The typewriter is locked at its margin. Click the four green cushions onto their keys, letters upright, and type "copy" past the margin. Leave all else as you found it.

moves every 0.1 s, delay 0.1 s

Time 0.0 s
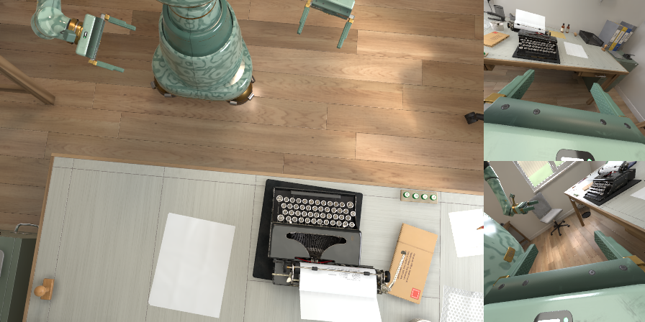C580 R421789376594526477470527408110e358792460 L556791383466528411406497535110e588708413

hold
B500501500
B501505499
B502511497
B502517495
B503522494
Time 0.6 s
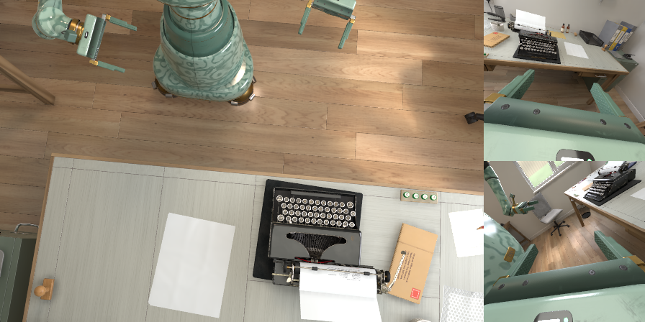C580 R423789376594526476469527409110e362792459 L558791382465529411407497536110e592708411

B504527492
B505532491
B506536489
B507540489
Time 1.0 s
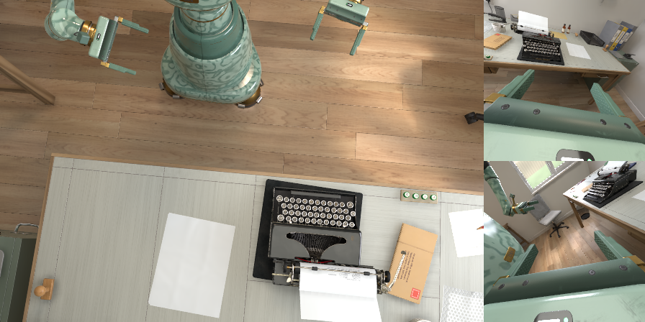C580 R433789373593526474467527409110e375792458 L568791376463529412407497538110e603708404

B507545487
B507549486
L501500500 B508551485
B509554485
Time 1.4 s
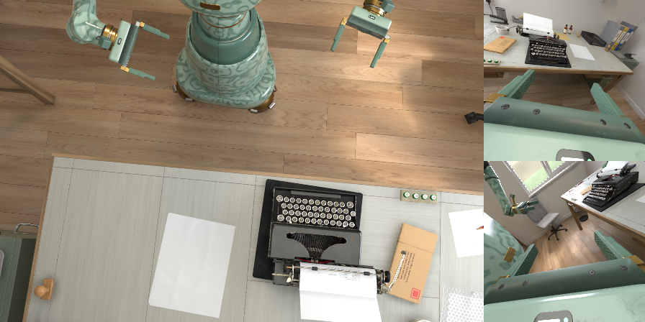C580 R446789369592526471464527411110e389792456 L581791368460529413409497541110e616708396

B509556484
B509558484
B510560483
B510561483
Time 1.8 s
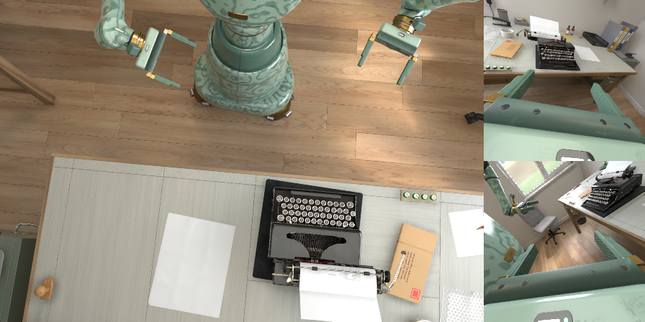C580 R467789362591526466460527412110e418792451 L602791353456529415411497545110e641708378

B510561483
B510560483
B510559483
B509558483
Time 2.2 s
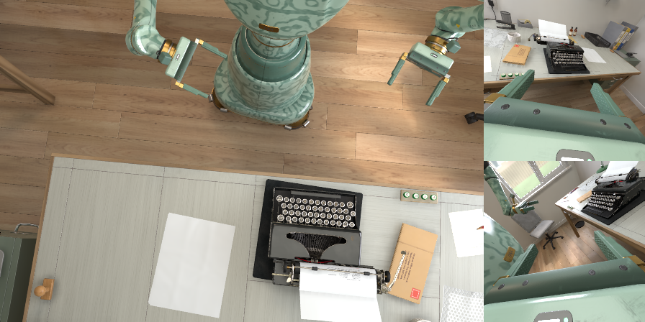C580 R487789354589526462455527415110e442792445 L621791338451529417413497550110e661708361

B509556484
B509554485
B508551486
B507549486
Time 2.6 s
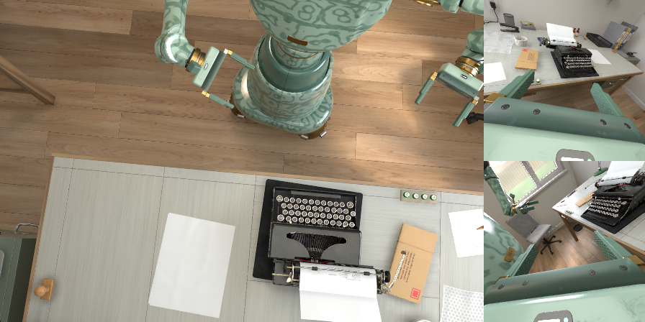C580 R505789346587526458451527417110e464792439 L638791324448529420416497554110e678708345

B507545487
B507541489
B506536490
B505532491
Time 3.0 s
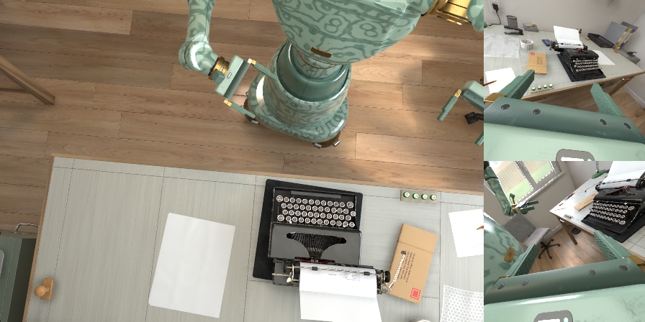C580 R519789339585526455448527419110e480792434 L651791312445529422418497557110e691708332

B504527492
B503522494
B502516495
B502511497
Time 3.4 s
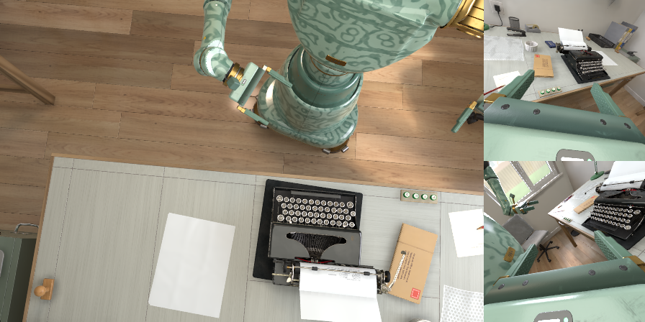C580 R527789334584526453447527420110e489792431 L659791305443529423419497559110e698708325

hold
hold
hold
hold
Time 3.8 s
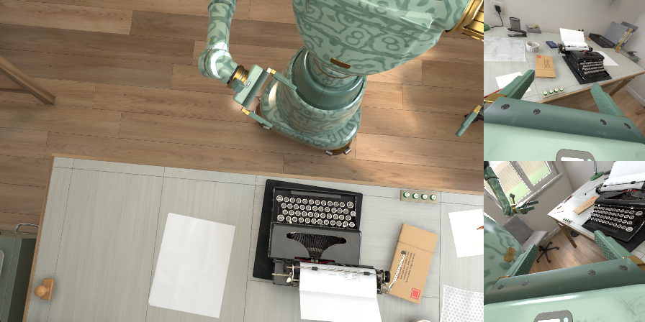C580 R528789334584526452446527420110e490792430 L660791304443529423419497559110e699708324

hold
R503491506 L495505494502500498500
R505483513 L489511488505499496500
R508479522 L484520482507499494500
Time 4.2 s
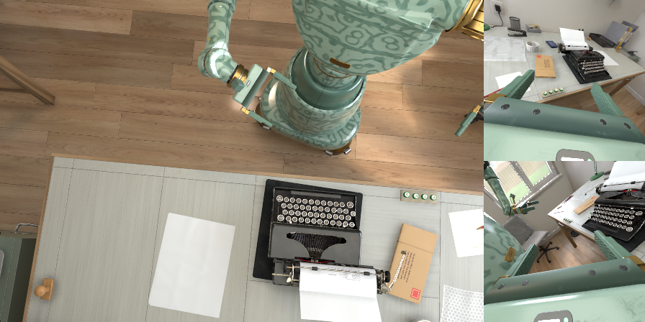C580 R529786335584526452446527420110e490791432 L658793302443531424419497559110e699708323

R511480528 L482529479509498493500
R512485527 L481537477510498493500
R510490521 L481540477510498492500
R505494511 L481542477510498492500
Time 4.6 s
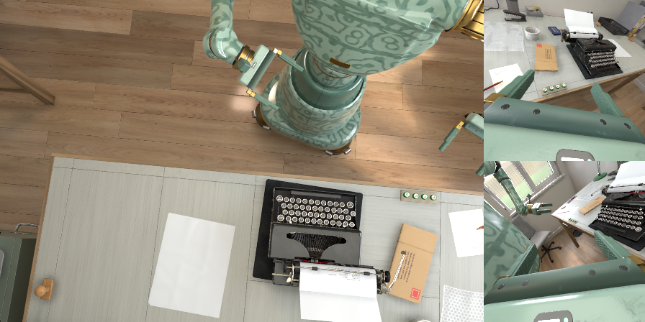C580 R533779346584526452446527420110e492788442 L650806293449545427417498556110e701715324

Re504501502 L482542479509498492500
L485539482508499493500
L488533486507499495500
L492525491504500497500
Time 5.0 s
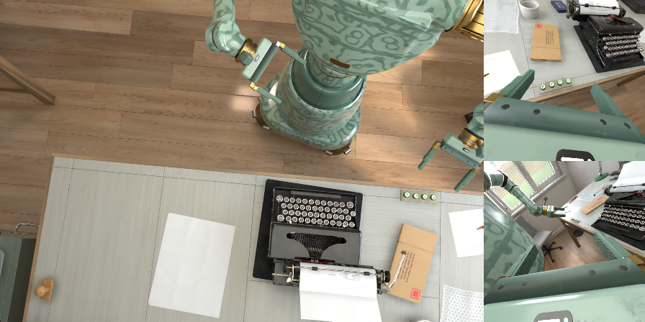C580 R534778347584526452446527420110e493789442 L643823284456558432416500554110e706733336

L495518496502500498500
L498511499
L499504500501500499500
hold
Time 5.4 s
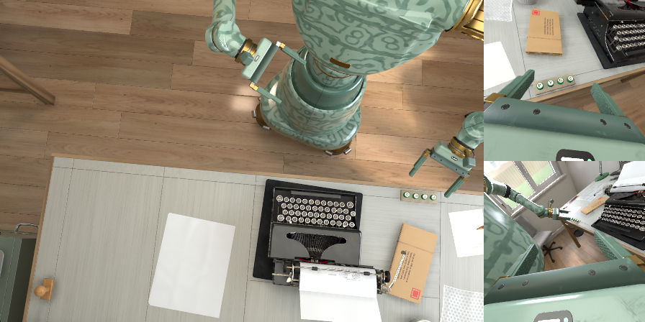C580 R534779347584526452446527420110e493789442 L641829283458561433416500554110e706741340

hold
hold
L501503499503501499492
L502506498505503497468
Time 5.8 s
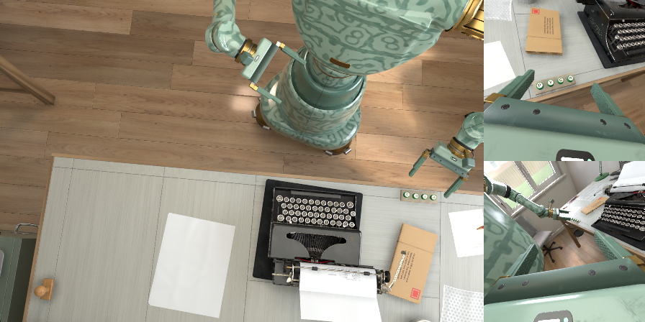C580 R534779347584526452446527420110e493789442 L641829283458562434416500554105e706740339

L504509494507507495500
L504511491507509495470
L503512487502511500500
L502513486496512504488
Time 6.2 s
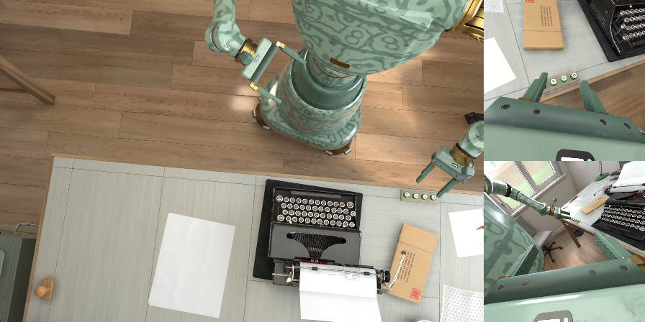C580 R534779347584526452446527420110e493789442 L642833279456570444422500562048e705742338

L504512490493509505500
L507510494493505505495e488559561
R500500501 L507507497494503505500e483549549
L503505498496502504500e483534530
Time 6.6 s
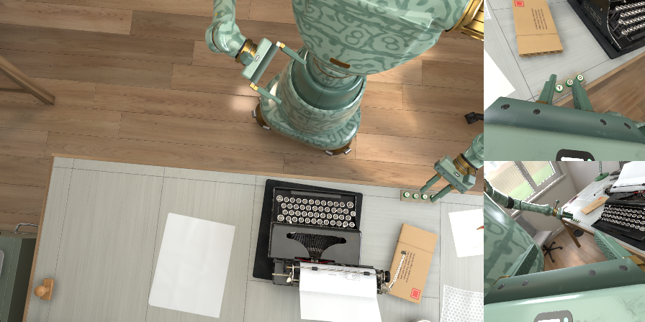C580 R534779347584526452446527420110e493789442 L644838275443561444430500571032e702763359

L500503498e489518514
L499502499499500501500e495508505
hold
hold
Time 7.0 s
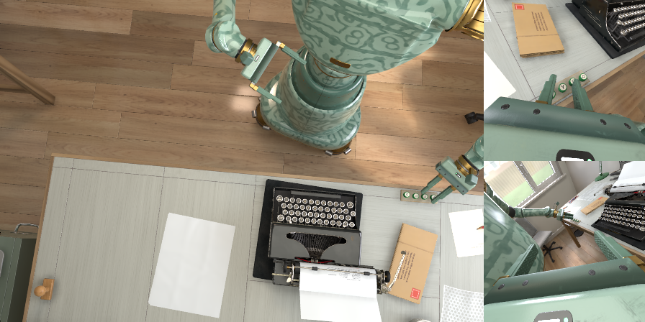C580 R534779347584526452446527420110e493789442 L644839274441557443431500572032e699768362

hold
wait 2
L499502500500500500490
L498504500
L498506500500499500500
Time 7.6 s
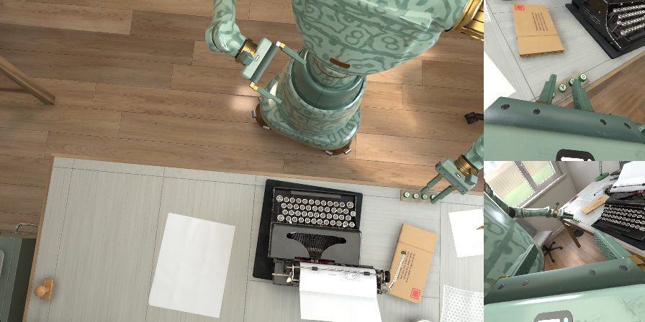C580 R534779347584526452446527420110e493789442 L644840274441557443431500572022e698769362

L499506500
L500505500
L500503500
L500502500
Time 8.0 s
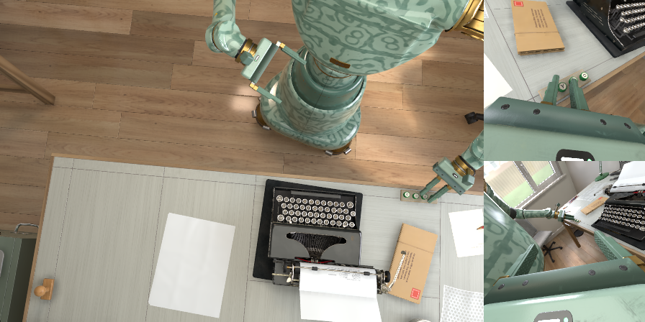C580 R534779347584526452446527420110e493789442 L643842274441557443430500571022e697771363

hold
hold
L500500500500500500493
hold
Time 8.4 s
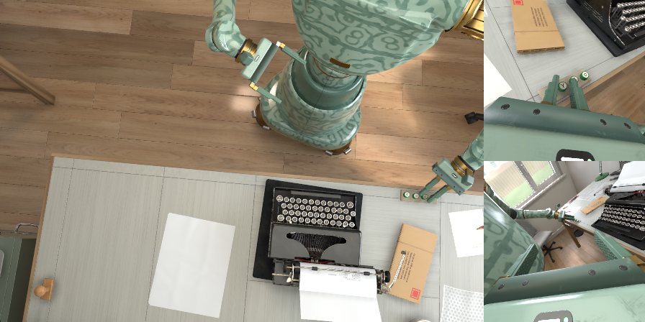C580 R534779347584526452446527420110e493789442 L643843274441557443430500571022e696771363

hold
hold
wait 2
L501494500
L500488500
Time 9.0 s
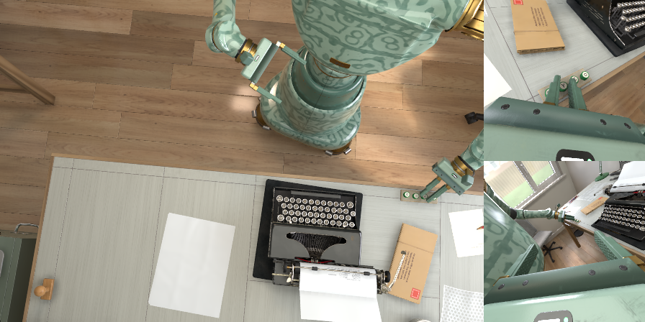C580 R534779347584526452446527420110e493789442 L644842274441557443430500571017e697770363

L495478499
L487469497499500500500
L473465495499499501500
L459466494499499502500
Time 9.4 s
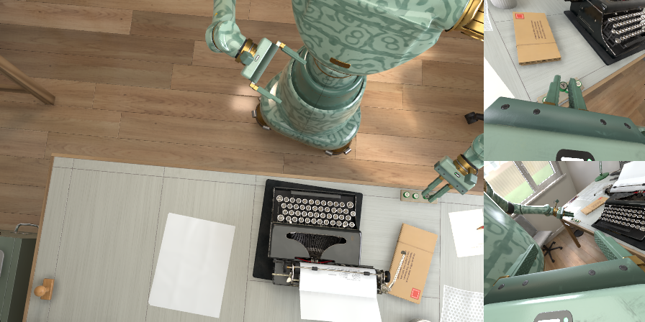C580 R534779348584526452446527420110e493789442 L638831273442557442430500571017e704757353

L454471493498498503500e498467444
L455477492498497502500e490492464
L451483493499497501500
L449485493499498501500
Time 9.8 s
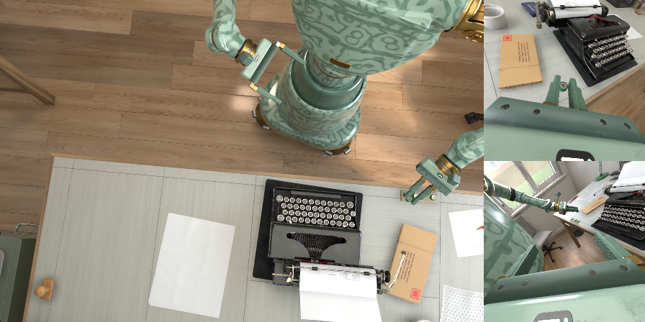C580 R534779348584526452446527420110e493789442 L619821270443554438426500568017e701750334

L446487492498498502500
L445489492498498502500
L446491492498498501500
L446493492498498501500
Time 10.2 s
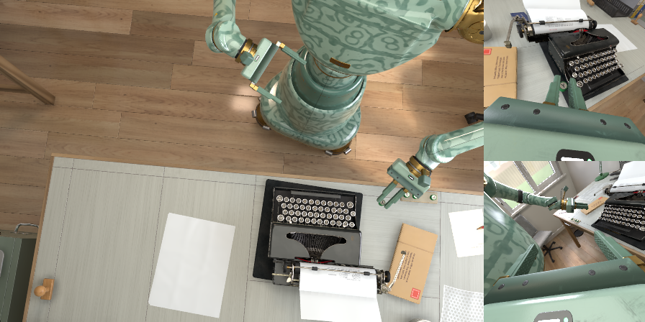C580 R534779347584526452446527420110e493789442 L597817267444551435424500565017e690762327

L447496492498497502500
L447498493498497502500
L447501493498497502500
L448504493498497502500
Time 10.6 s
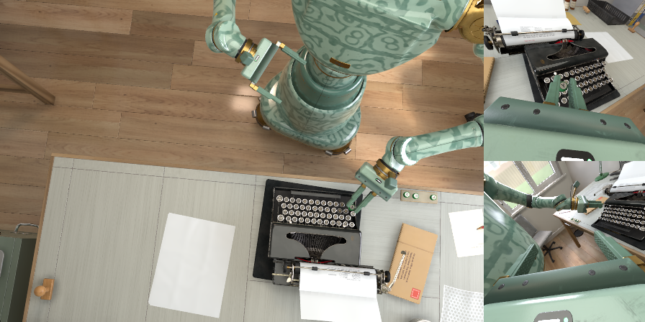C580 R534779347584526452446527420110e493789442 L574816264446548431421500562017e672776322

L453509493498497501500
L461512494498498501500
L474514496
L487515499499499501500
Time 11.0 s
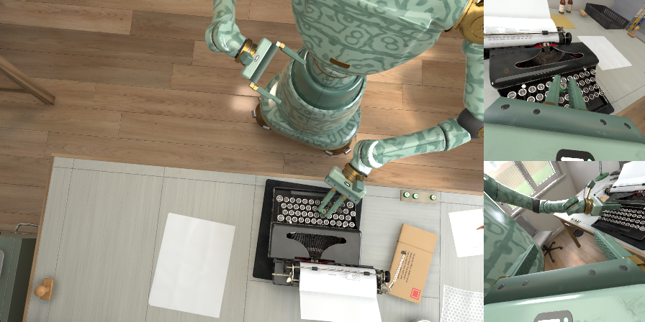C580 R534779347584526452446527420110e493789442 L557821261447545428420500560017e654784321

L496511500
L499505500
hold
hold
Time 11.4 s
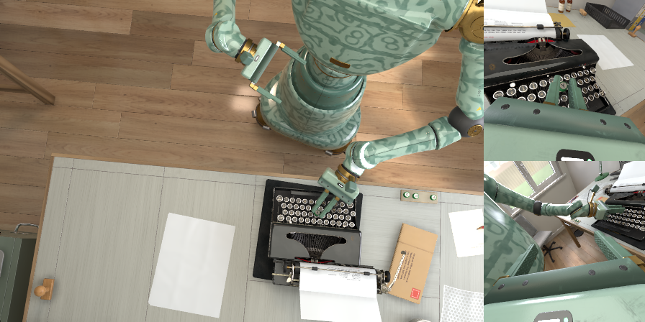C580 R534779347584526452446527420110e493789442 L556824261447545428419500559017e652786323

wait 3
L502503498500499500500
L503505497500498500500
L502505498
L501504500
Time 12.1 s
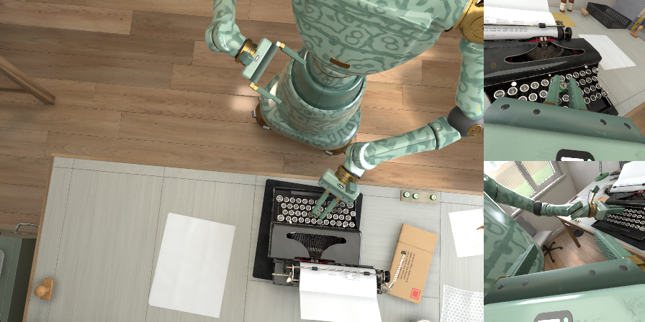C580 R534779347584526452446527420110e493789442 L557825260448545427418500558017e652787324

L500505501
L500505500
L500503499
L499502499
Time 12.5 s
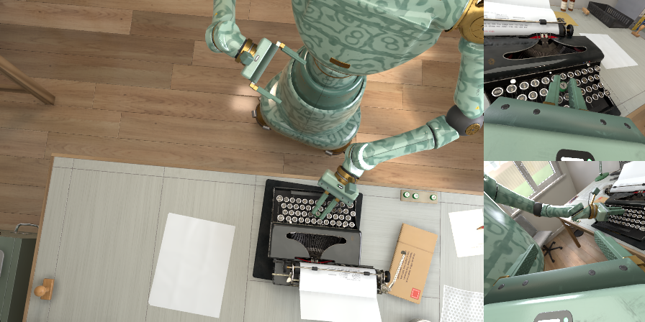C580 R534779347584526452446527420110e493789442 L557827260448545427418500558017e651787324

L499501498501500499500
L500501499502500498500
L500500499505500496500
L500501499507500495505
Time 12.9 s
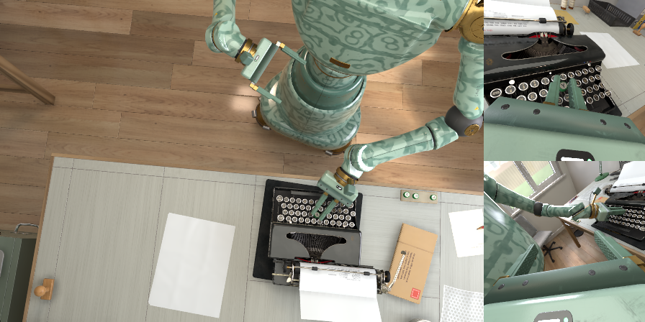C580 R534779348584526452446527420110e493789442 L556828260449547428418500558017e650786322

L500500500506500496500
hold
hold
hold
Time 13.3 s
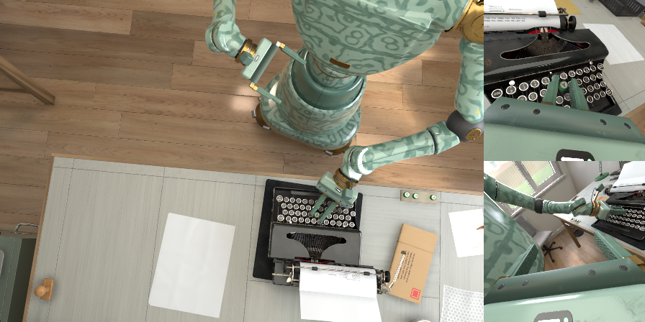C580 R534779347584526452446527420110e493789442 L556828260452554431418500557022e650784319

hold
L500494500
L499490501
L494492505502500499500
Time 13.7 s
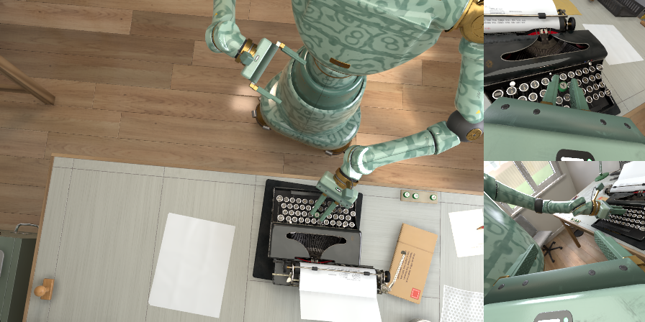C580 R534779347584526452446527420110e493789442 L556826260452554431418500557022e650784319

L489498509504500498500
L491504508503500498500
L496508503
L500509501
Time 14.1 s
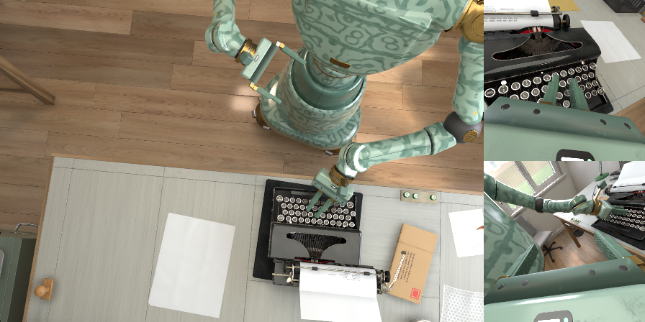C580 R534779347584526452446527420110e493789442 L553827262453558433418500557022e647784318

L500508500e498500500
hold
L502506500
hold
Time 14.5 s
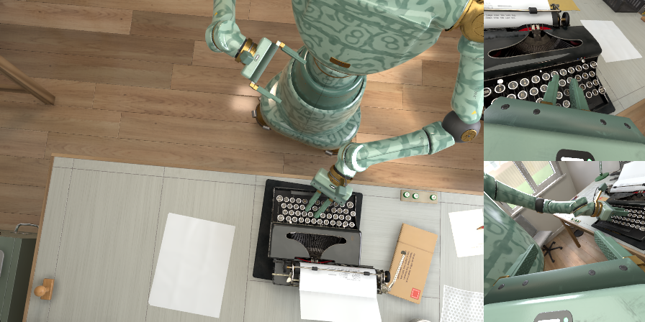C580 R534779348584526452446527420110e493789442 L553828262453556432418500558022e647784318

hold
L501498501
L504491501502499499500
L515488501501497500500
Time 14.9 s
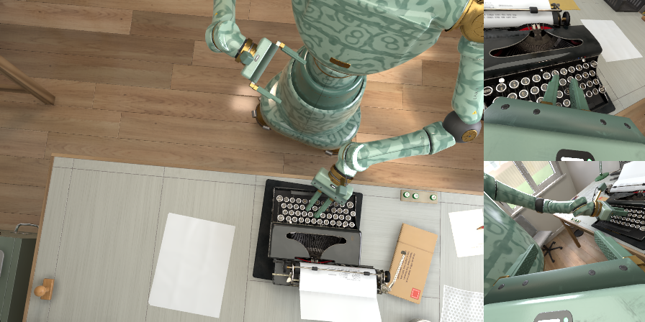C580 R534779347584526452446527420110e493789442 L553827262453557433418500557022e648783318

L530491503500495500503
L544496505500494500503
L551500505500492500500
L554503506500492500500e540491513
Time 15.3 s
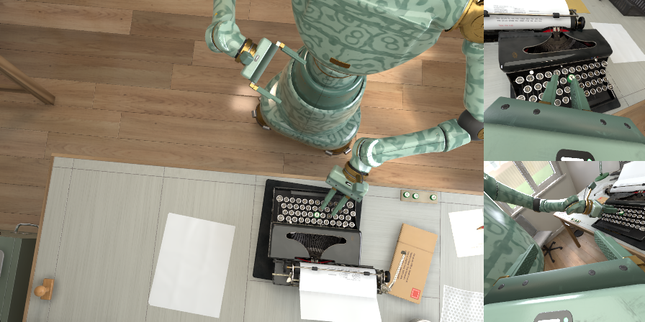C580 R534779347584526452446527420110e493789442 L570824264459558429413500550025e661782321

L555504506500491500500e540488513
L555505506500491500500
L555505506500492500503
L554506506500492500500
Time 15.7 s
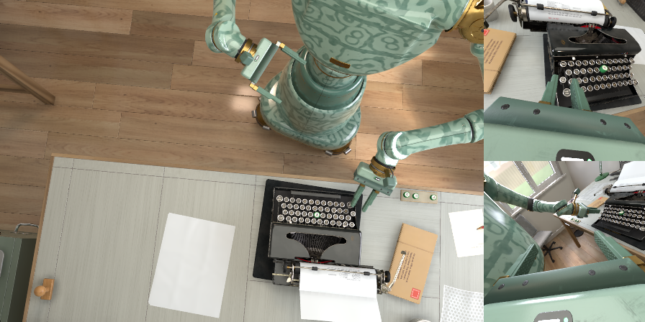C580 R534779347584526452446527420110e493789442 L593826267468558425408500539028e677776327

L554506507500491500500
L554507507500491500500
L555508507500492500500
L554509507500492500500e525476510
